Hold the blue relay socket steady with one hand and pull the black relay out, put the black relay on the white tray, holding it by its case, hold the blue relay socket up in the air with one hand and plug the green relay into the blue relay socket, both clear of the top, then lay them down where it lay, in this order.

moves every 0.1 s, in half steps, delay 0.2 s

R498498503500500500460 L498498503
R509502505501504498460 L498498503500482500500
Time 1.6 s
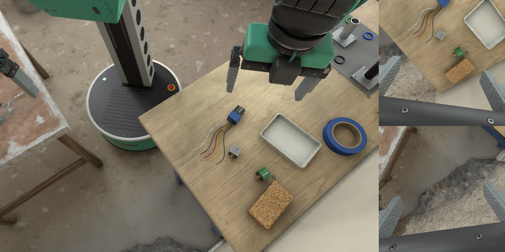C566 R408605315500600501599500486109e320567342 L532596307499600501599501486110e559546397

R526510510506510494466 L498498503500456500500
R544518516509516492500 L499496502500428500500
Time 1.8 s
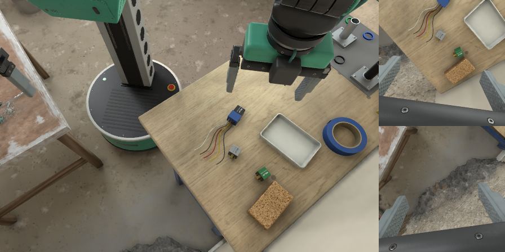C566 R408605315500600501599500486084e320567342 L532596307499600501599501487110e559546397

R556522518513518489500 L499496502500406500500
R560522520515520490500 L498498503500394500500e466452504
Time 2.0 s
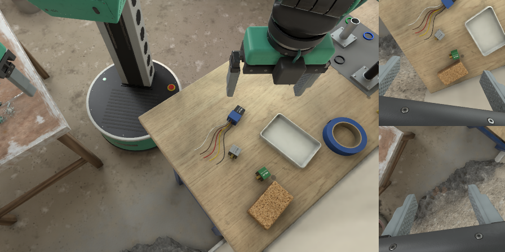C566 R412607316503600503598498481061e322568341 L532596307499600501600501508110e558545397

R562524521513522489500 L496498502500392500500
R562524521513522489500 L498496503500392500500
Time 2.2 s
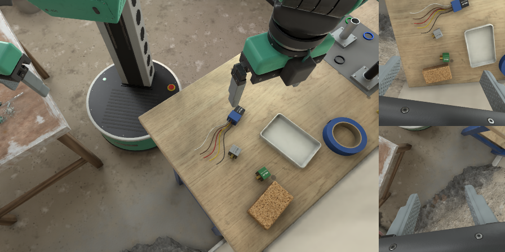C566 R420610318508599510596495472061e327571338 L532596307499600501584500554110e553538398

R562524521514522487500 L498496503500392500500e478476499
R563522519514522487500 L498496503498394499500e498498496
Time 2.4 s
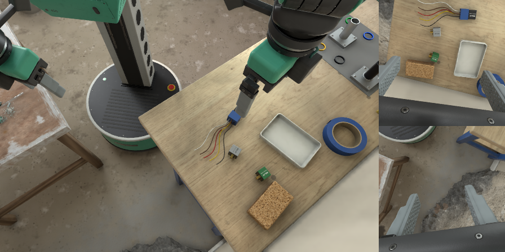C566 R427613320513598514593493464061e331574337 L532596307499600501556500583110e549533399

R563522519514522487500 L498498503500400500460e500500496
R563522519513522489500 L501508507498426503460e506506501
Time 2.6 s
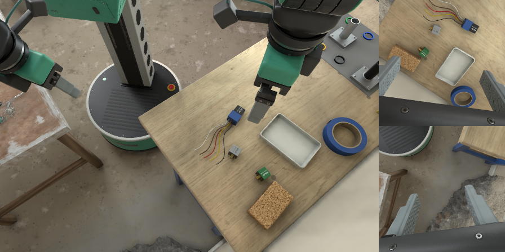C566 R432615321517597517590491457061e333575336 L532596307499600501529499596110e548532399

R561522518513520489500 L499524513496460507466e518520513
R553518516511518488500 L501542523492478514500e534536529
